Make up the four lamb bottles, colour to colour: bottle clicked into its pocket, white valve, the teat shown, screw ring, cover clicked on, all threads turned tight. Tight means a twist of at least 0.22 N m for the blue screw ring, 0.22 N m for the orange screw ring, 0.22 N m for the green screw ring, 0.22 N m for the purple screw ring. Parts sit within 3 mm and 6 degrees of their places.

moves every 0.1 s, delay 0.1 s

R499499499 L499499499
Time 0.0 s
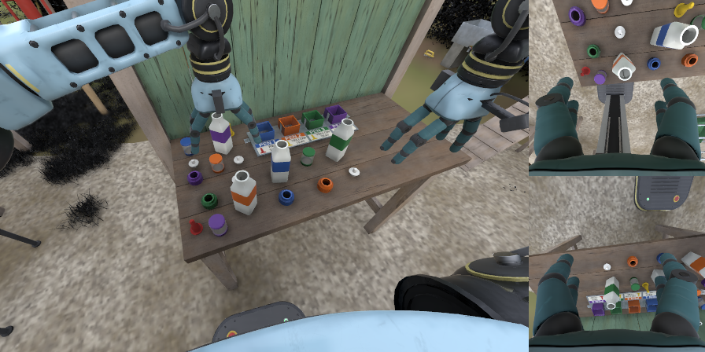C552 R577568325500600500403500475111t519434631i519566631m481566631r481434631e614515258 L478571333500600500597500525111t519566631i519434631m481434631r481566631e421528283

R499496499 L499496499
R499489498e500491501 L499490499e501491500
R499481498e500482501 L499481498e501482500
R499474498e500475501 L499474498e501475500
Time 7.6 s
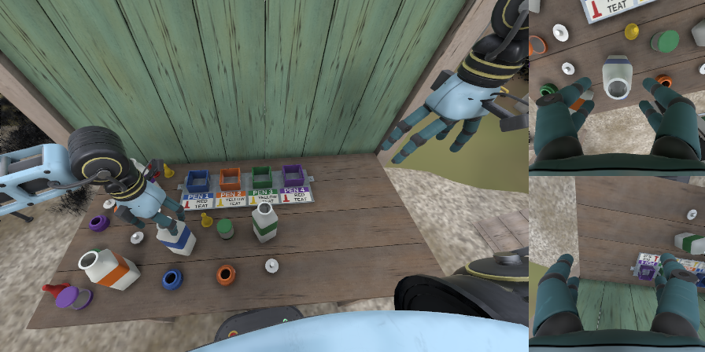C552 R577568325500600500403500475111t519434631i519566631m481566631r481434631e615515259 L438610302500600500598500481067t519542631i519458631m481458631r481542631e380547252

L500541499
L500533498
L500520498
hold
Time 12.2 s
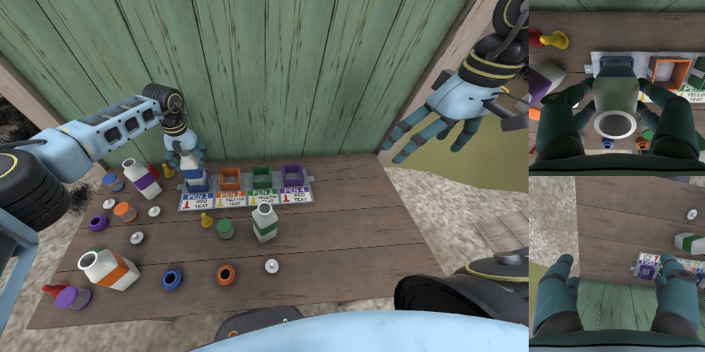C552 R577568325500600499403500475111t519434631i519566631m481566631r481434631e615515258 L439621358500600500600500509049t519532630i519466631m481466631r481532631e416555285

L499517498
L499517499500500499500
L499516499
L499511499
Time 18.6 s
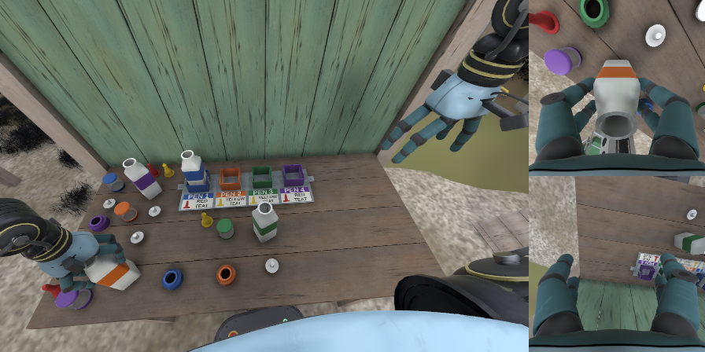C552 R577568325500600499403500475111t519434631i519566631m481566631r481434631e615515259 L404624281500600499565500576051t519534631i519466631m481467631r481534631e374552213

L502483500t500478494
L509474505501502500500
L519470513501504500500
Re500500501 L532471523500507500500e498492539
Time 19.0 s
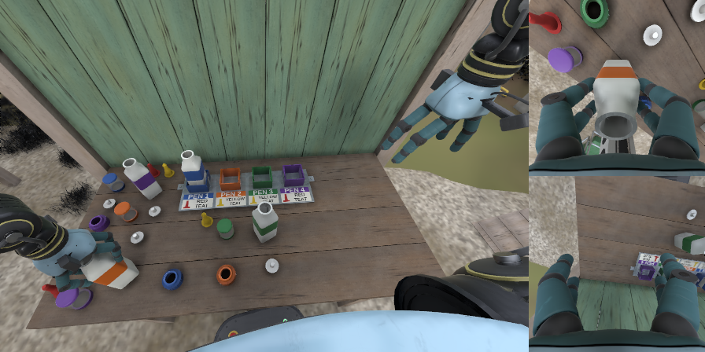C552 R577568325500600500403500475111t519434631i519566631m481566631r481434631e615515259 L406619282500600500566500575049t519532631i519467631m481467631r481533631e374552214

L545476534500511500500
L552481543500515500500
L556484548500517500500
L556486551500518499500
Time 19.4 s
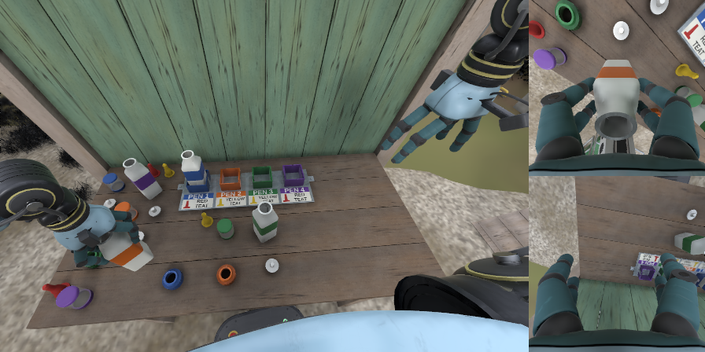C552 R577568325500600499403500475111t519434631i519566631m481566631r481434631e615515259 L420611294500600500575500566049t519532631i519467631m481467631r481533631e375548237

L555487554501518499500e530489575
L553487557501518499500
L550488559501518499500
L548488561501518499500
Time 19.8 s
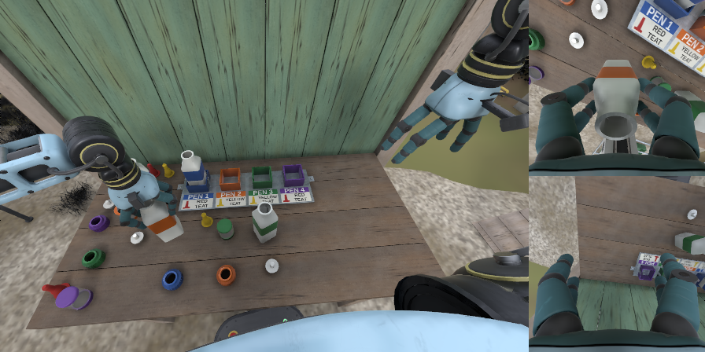C552 R577568325500600500403500475111t519434631i519566631m481566631r481434631e615515258 L436607310500600499586501551049t519532631i519467631m481467631r481533631e382546256

L545489563502518499500
L543490565502518500500
L541490565502518500500
L539492564502518499500
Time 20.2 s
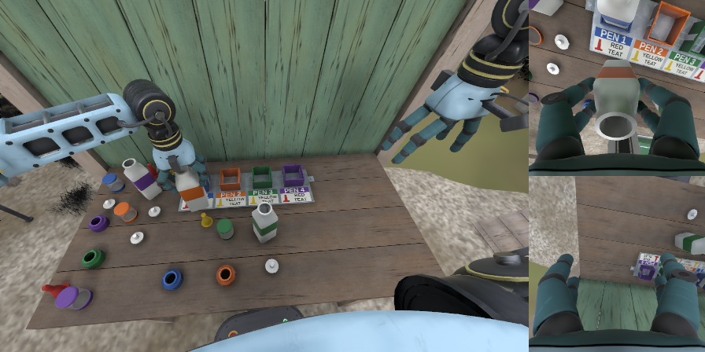C552 R577568325500600500403500475111t519434631i519566631m481566631r481434631e615515258 L451604331500600499595501532049t519532631i519467631m481467631r481533631e399545275

L536495561502516499500
L531501553502512499500
L524508542502508500500
L516515529502505500500
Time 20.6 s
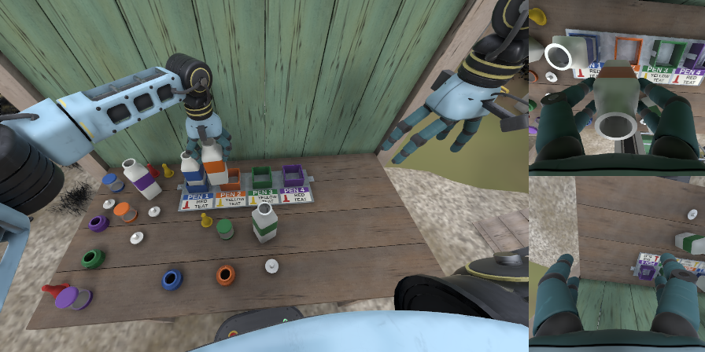C552 R577568325500600500403500475111t519434631i519566631m481566631r481434631e614515258 L463602352500600499599500514049t519532631i519467631m481467631r481533631e422546287

L508519516
L502516507
L499511502
hold
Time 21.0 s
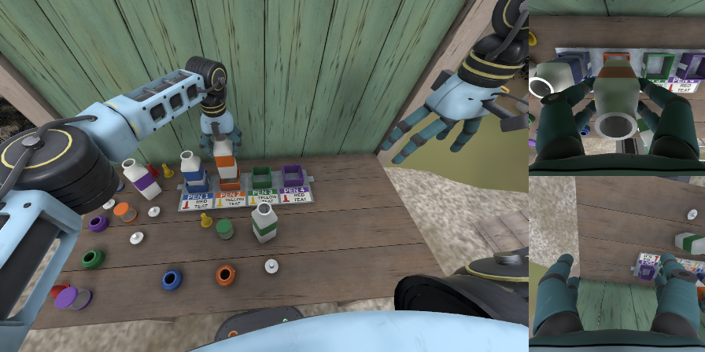C552 R577568325500600500403500475111t519434631i519566631m481566631r481434631e614515258 L467607360500600499600500509049t519532631i519467631m481467631r481533631e435549290

hold
hold
hold
hold
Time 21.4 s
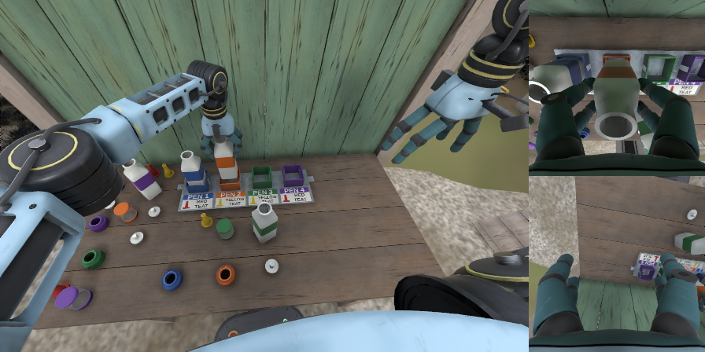C552 R577568325500600499403500475111t519434631i519566631m481566631r481434631e614515258 L468608361500600500600500509049t519532631i519467631m481467631r481533631e436550290

hold
L498499498
hold
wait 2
L498503497500501500500
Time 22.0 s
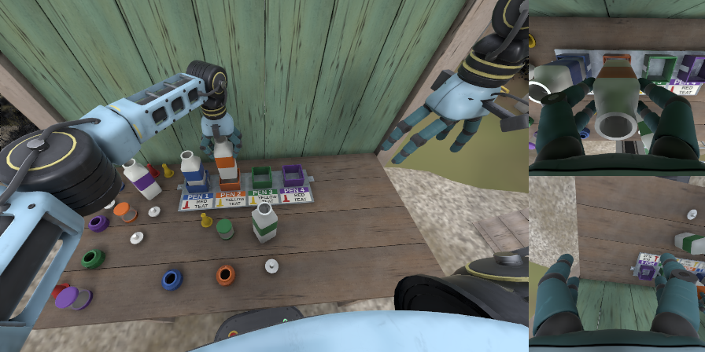C552 R577568325500600499403500475111t519434631i519566631m481566631r481434631e614515258 L467609361500600500600500509049t519532631i519467631m481467631r481533631e436550290

L498507496
L498511496
L499513497
L499517498
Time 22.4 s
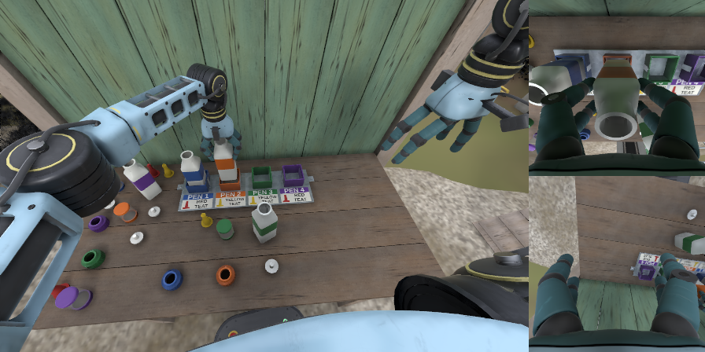C552 R577568325500600499403500475111t519434631i519566631m481566631r481434631e614515258 L467611360500600500600500508049t519532631i519467631m481467631r481533631e435551290

L499519498
L500521498
L500522498
L499523498500500500500
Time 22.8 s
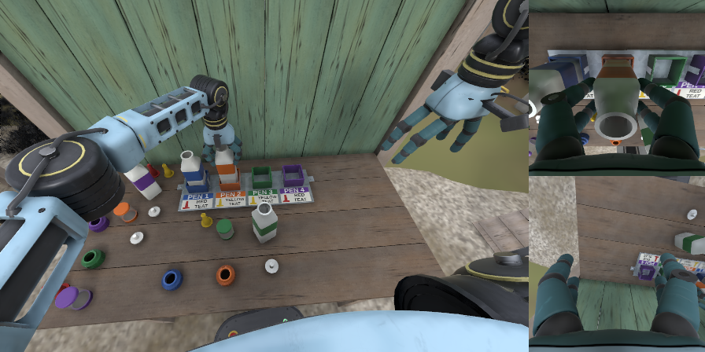C552 R577568325500600499403500475111t519434631i519566631m481566631r481434631e614515258 L467617360500600500600500508049t519532631i519467631m481467631r481533631e435554290

L499522498
L499519498
L499516498
L499516498
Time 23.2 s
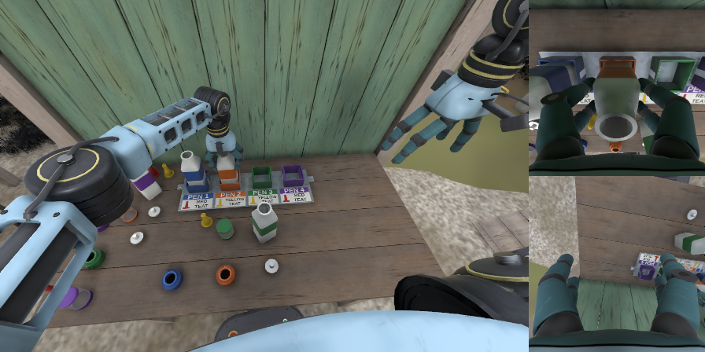C552 R577568325500600500403500475111t519434631i519566631m481566631r481434631e614515258 L467623361500600500600500508049t519532630i519467631m481467631r481533631e437557290

hold
L498510497
L498505497
L498500497
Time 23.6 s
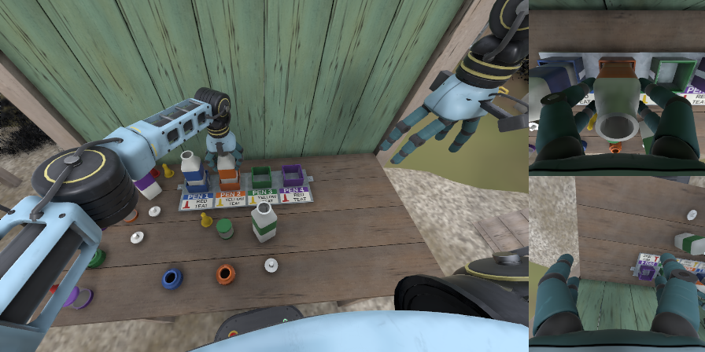C552 R577568326500600500403500475111t519434631i519566631m481566631r481434631e614515260 L467623361500600501600500508049t519533630i519467631m481468631r481533631e438558291

L498496497
L498496497
hold
hold
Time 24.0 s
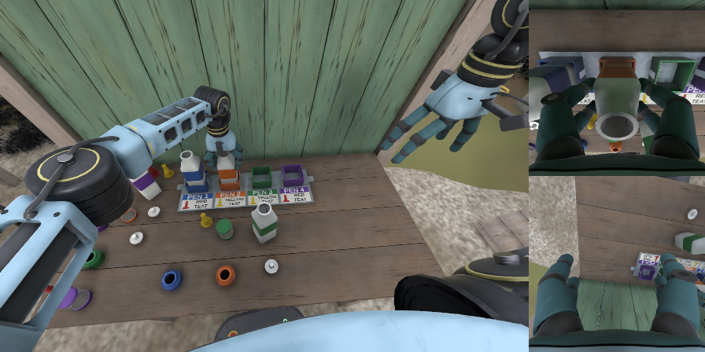C552 R577568325500600499403500475111t519434631i519566631m481566631r481434631e614515258 L467623360500600500600500508049t519533630i519467631m481468631r481533631e437557290

L498496497
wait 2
R489503496501498500500t500512500i500488500m500488500r500512500 L498497497t500488498i500518496m500518496r500481496
R478508494501494500500 L498498497t500499500i500499500m500499500r500499500
R462514492501484500500t500511499i500489499m500489499r500511499 Lt500502500i500498500m500498500r500502500
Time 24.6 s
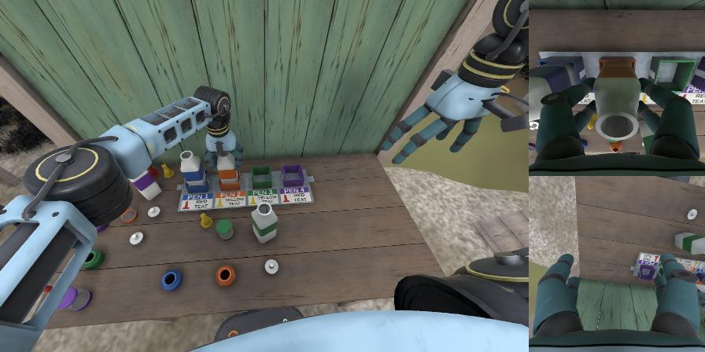C552 R576568325500600500403500474109t519437632i519563632m481563632r481437632e614514257 L467623360500600500600500508050t519533630i519467631m481468631r481534631e437557289

R450519491500473500500t500510499i500490499m500490499r500510499 L498496497t500504500i500496500m500496500r500504500
R439523491500460500500t500512500i500489500m500489500r500511500 L498486497t500505500i500494500m500494500r500505500
R433526491500452500500t500505501i500493501m500493501r500507501 L498474498t500505500r500505500
R430527490500447501500t500520499i500469497m500469497r500531497 L499461499t500503500i500497500r500502500
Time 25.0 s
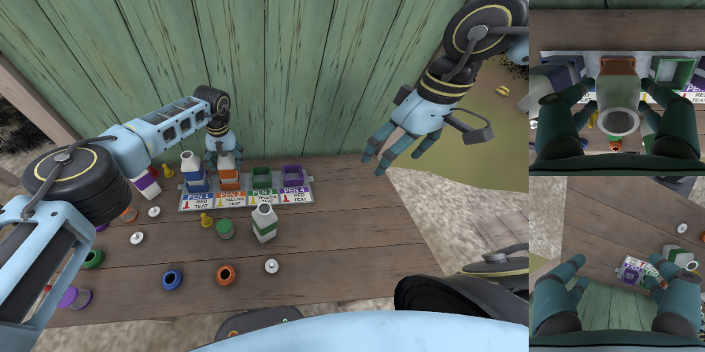C552 R562574323501600500414501450079t519453631i519548631m481548631r481451631e612514266 L467621360500600500600500508058t519538631i519463631m481463631r481538631e436556290

R428527489500445501500t500505500i500493500m500493500r500507500 L499453498t500501500
R428527488500444502500t500520496i500470493m500470493r500530493 L497454495
R427528488499444502500t500492500i500511500m500511500r500489500e452490552 L492461490
R427528487499444502500e454507558 L480472480500499500500
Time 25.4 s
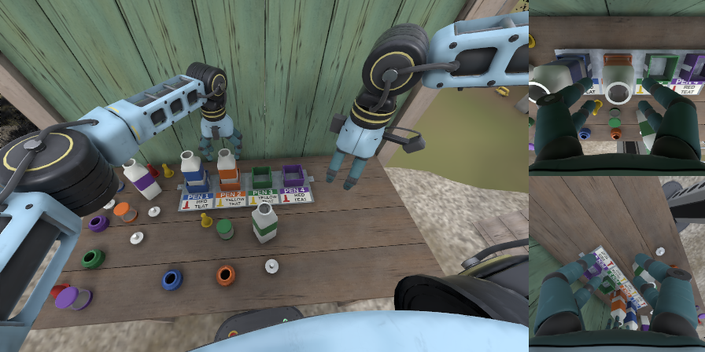C552 R539583319502600500459501409045t519467631i519529631m481529631r481471631e601507281 L467607360500600500600500508064t519541631i519460631m481460631r481540631e434549290

R427528488499444502500t500488501e454521560 L469481470500498500500
R431527488500448502500e454529556 L457488458499496500500
R436526489500455502500e454530548 L449492450499495500500
R447525490500467502500e462538542 L445493444499494499500e429492461
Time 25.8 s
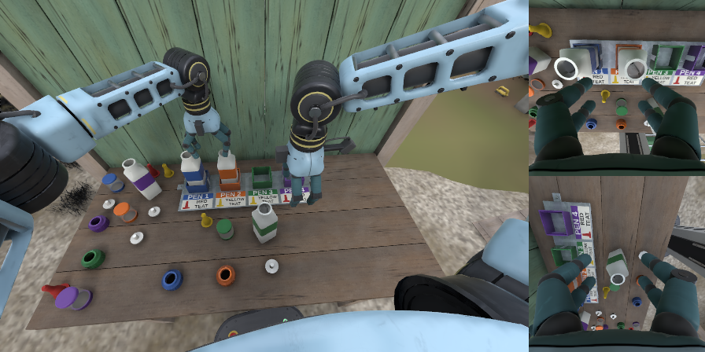C552 R515593316502600500521500402066t519458631i519541631m481541631r481459631e584510300 L459600352500600501599500510064t519541631i519460631m481460631r481540631e418544286

R459525492500478502500e474551538 L443494442499493499500
R475523495500488502500e487549528 L443495442499493500500
R489521498 L444495443498493500500
R497514499 L444495444498493500500
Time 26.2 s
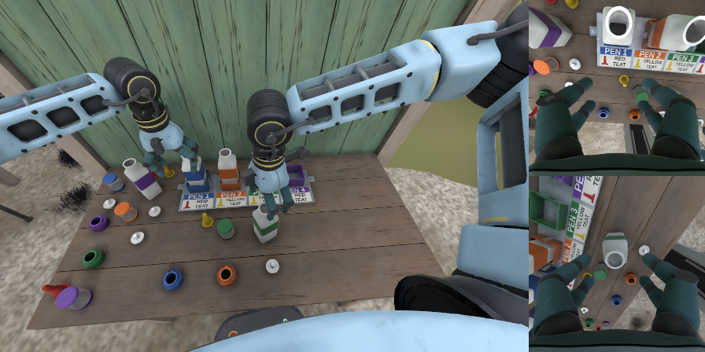C552 R501601313501600500550499414067t519458631i519542631m481542631r481458631e574524313 L440597333500600502598499518064t519541631i519460631m481460631r481540631e395542271

L444495443498493500500
R501502499 L443495443498493500500
L443495443499493500500
L444495444499493500500
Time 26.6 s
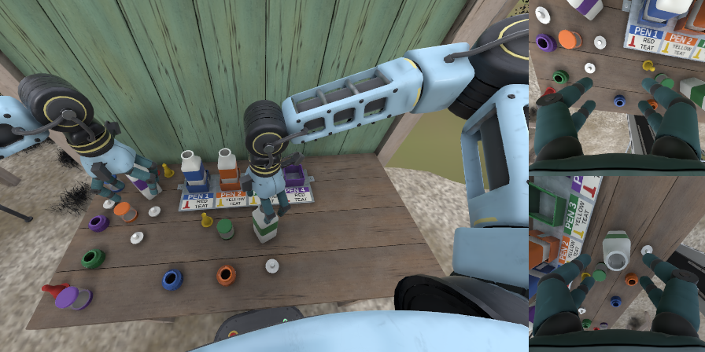C552 R500604313500600500552500414067t519458631i519542631m481542631r481458631e574528314 L419595312501600501596499526064t519541631i519460631m481460631r481540631e378544243

L444495444499493501500
L444495444498493501500
L445495445498493501500
L450496449498494500500
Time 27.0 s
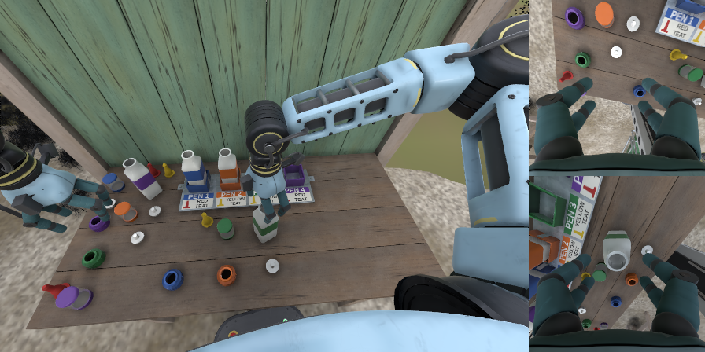C552 R500605313500600500552500414067t519458631i519542631m481542631r481458631e574528315 L403594296500600501594499533064t519541631i519460631m481460631r481540631e374547225

L456496455499495500500
L465497463
L473497472
L483498482
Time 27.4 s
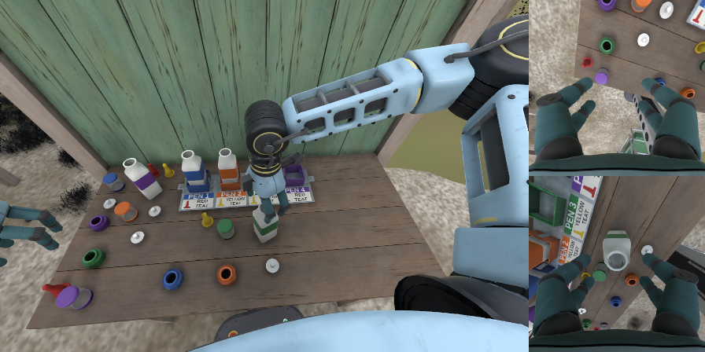C552 R500605314500600500552500414067t519458631i519542631m481542631r481458631e574528315 L387593281501600501592499539064t519541631i519460631m481460631r481540631e376550206

L492499491
hold
hold
hold
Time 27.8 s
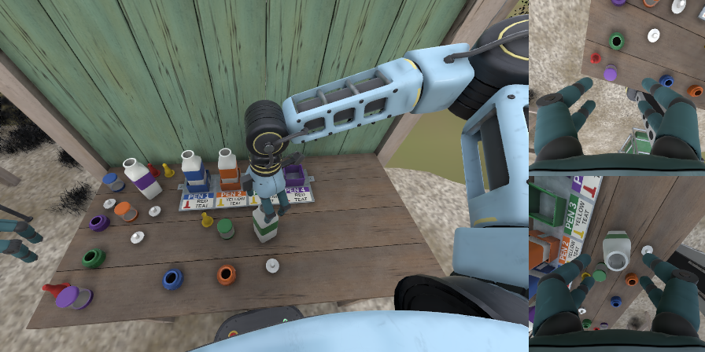C552 R500605314500600500552500414067t519458631i519542631m481542631r481458631e574528315 L383592276501600500592499539064t519541631i519460631m481460631r481540631e377551201

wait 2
L502499500
R501500498 L503499500
L503499500
hold
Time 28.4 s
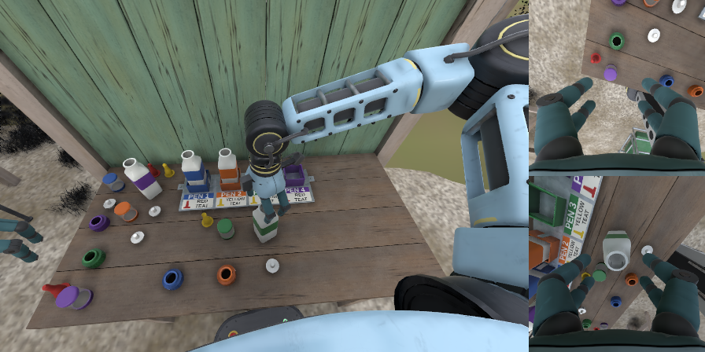C552 R500605313500600500552500414067t519458631i519542631m481542631r481458631e574528315 L383592276500600500592500539064t519541631i519460631m481460631r481540631e377551201

R501499499
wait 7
R502500499
hold
hold
R502499500
hold
hold
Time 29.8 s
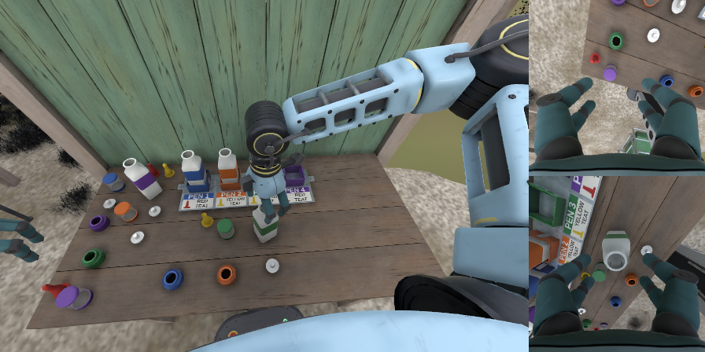C552 R500604313500600500552500414067t519458631i519542631m481542631r481458631e574528315 L383592277500600500592500539064t519541631i519460631m481460631r481540631e377551201

hold
R512498501500501500500e510497496 L507507505500500501500t500488500i500512500m500512500r500488500
R525497503500504501500e521490489 L512517512500501501500
R542494506500510501500e536483479 L519530521500503501500t500488500i500512500m500512500r500488500
R556492509500517500500e548485471 L525539528500506500500t500495500i500504500m500504500r500495500
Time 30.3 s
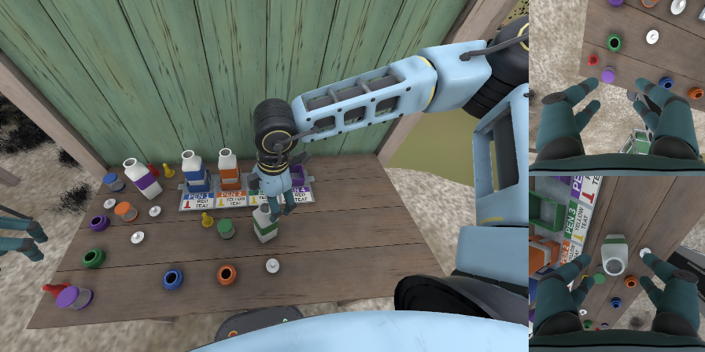C552 R505604314500600500549500413067t519458631i519542631m481542631r481458631e577527313 L385596279500600500592500539044t519530631i519470631m481469631r481531631e377551203

R566490511500524500500e556489463 L529547534500508500500t500489498i500517496m500517496r500483496
R573489511500529500500 L532552538501509500500t500496500i500505500m500504500r500495500
R576489512499531499500 L533554538501508500500i500502500m500502500r500498500
R577489512499532499500 L531553536501508500500t500486495i500521492m500521492r500479492e500504554
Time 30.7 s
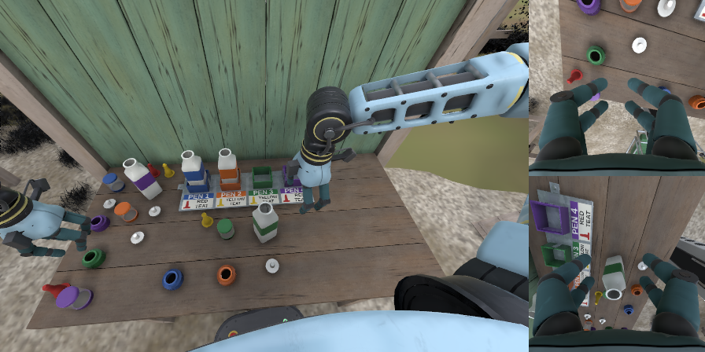C552 R526601319499600501524501403067t519458631i519542631m481542631r481458631e595523302 L394612291500600499595501530026t519522630i519480630m481479630r481521630e374551216

R577489511499532499500 L526549530501507500500t500500501i500500501m500500501r500500501e503504547
R577489511500532499500 L520543523i500495502r500505502
R576490510499532499500 L512534514501503500500
R574490510499532498500 L506526506
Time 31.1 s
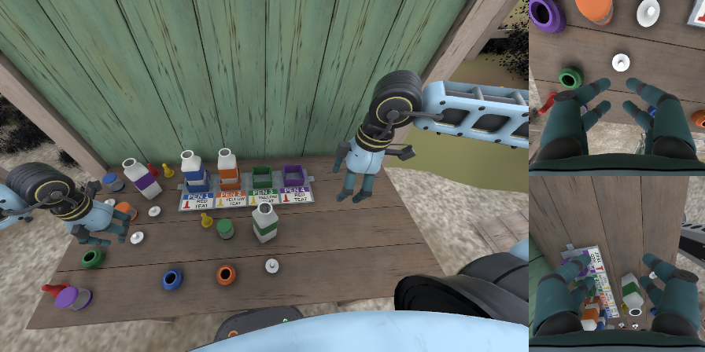C552 R552597323498600501487500401067t519458631i519542631m481542631r481458631e616537284 L402628301500600499597501524023t519521631i519482630m481482630r481518630e374552232

R568491510499528498500e513549468 L502516502
R561492509499523498500e507536474
R550494506499515498500 L500503499501500500500m500499500
R539495504500509498500
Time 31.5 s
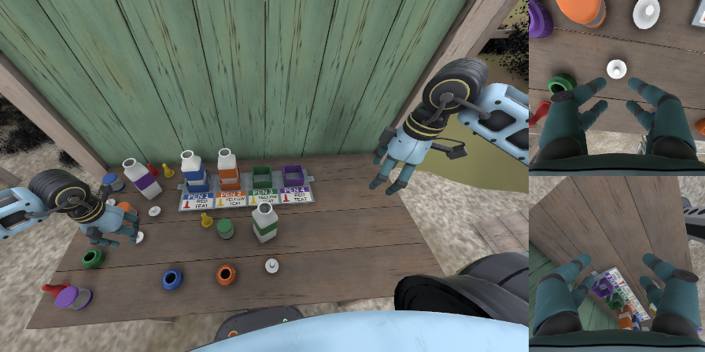C552 R573594328497600500458499409067t519458631i519542631m481542631r481458631e622556271 L403633302500600499597500523027t519522631i519478631m481479631r481522631e375553236

R525497502500505498500
hold
hold
hold
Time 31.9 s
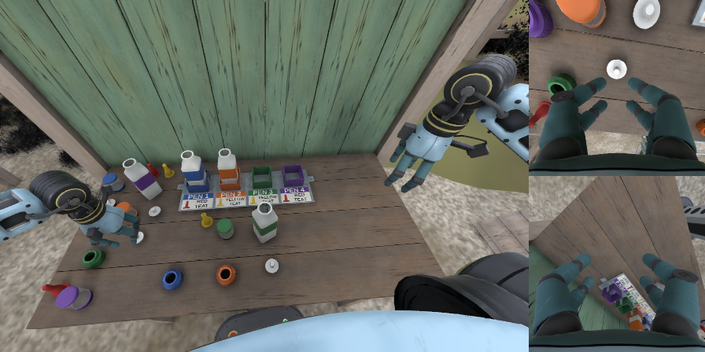C552 R581593329499600500452499412067t519458631i519542631m481542631r481458631e622561268 L403634302500600500597500523027t519522631i519478631m481478631r481522631e375554236

R500499499
L500499499
hold
R500499499
R499499499 L499499499
hold
R499499499
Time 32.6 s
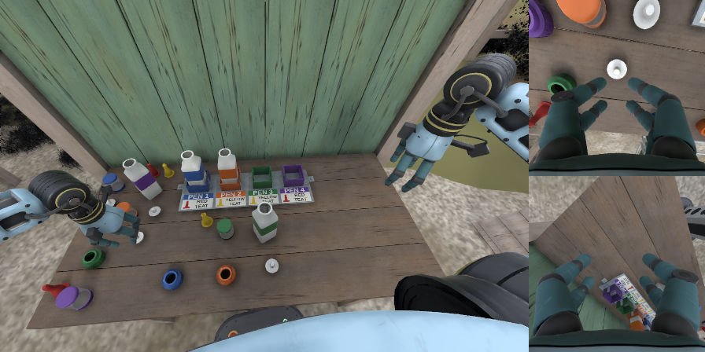C552 R581593329499600500452500412067t519458631i519542631m481542631r481458631e622560268 L403634302500600500597500523027t519522631i519478631m481478631r481522631e375553236

hold
hold
L499507499
L499515500501500500500
L500522500
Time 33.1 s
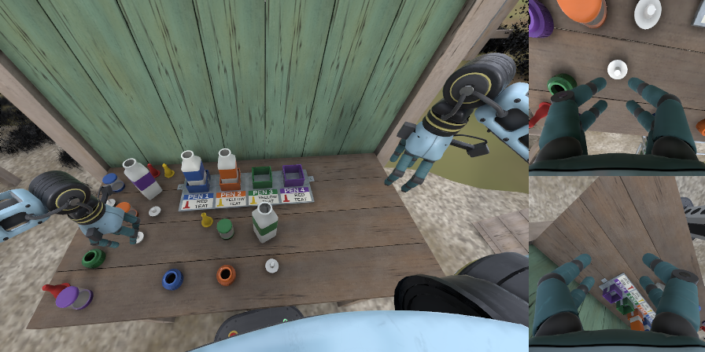C552 R581593329499600500452500412067t519458631i519542631m481542631r481458631e622560268 L403635302500600499597500523027t519522631i519478631m481478631r481522631e375554236

L500525500
L500523499
L500519499
L500512498
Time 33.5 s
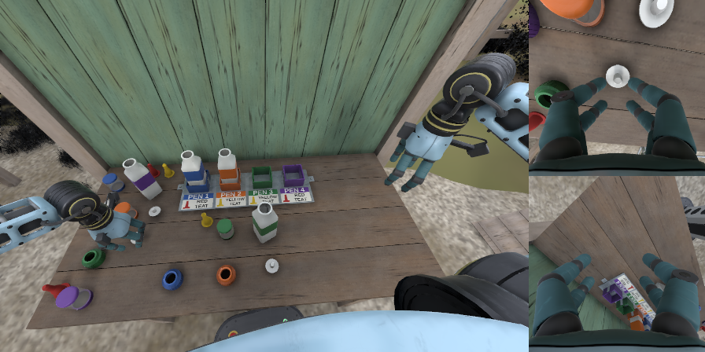C552 R581593329499600500452500412067t519458631i519542631m481542631r481458631e622560268 L403643302500600500597500523027t519522631i519478631m481478631r481522631e375556238

hold
hold
hold
hold
Lt500494500i500505500m500505500r500495500
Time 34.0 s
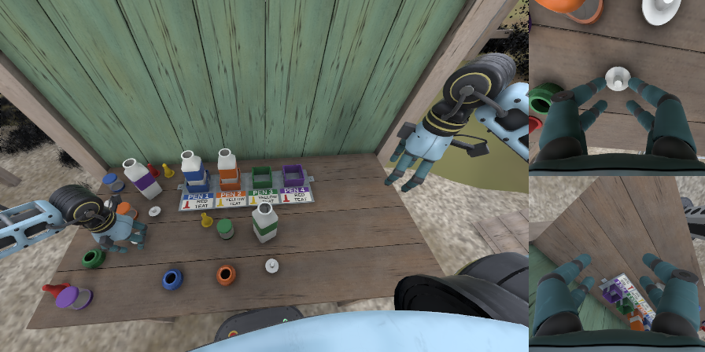C552 R581593329499600500452500412067t519458631i519542631m481542631r481458631e622560268 L403645302500600500597500523027t519522631i519478631m481478631r481522631e376557238

L500500500
Lt500494500i500505500m500505500r500494500
Lt500494500i500505500m500505500r500494500
Lt500494500i500505500m500505500r500495500
